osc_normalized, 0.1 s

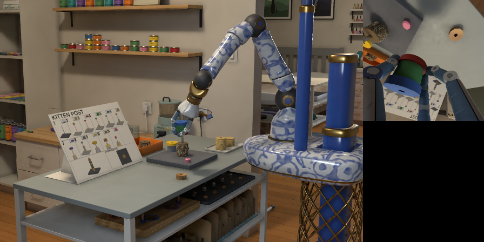R 413 303 180, 45 3 -89, -9 100 -1, 39, tips 0 -60 149, 9 6 147, -9 7 147. Base. Camera -749 2000 620, 55 -81 -19, -83 -56 0

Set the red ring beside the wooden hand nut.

[-0.043, 0.080, -0.093, 0.006, 0.007, -0.037, 0.67, 0.000, 0.000, 0.000, 0.000, 0.000, 0.000, 0.000, 0.000, 0.000, 0.000, 0.000, 0.000]
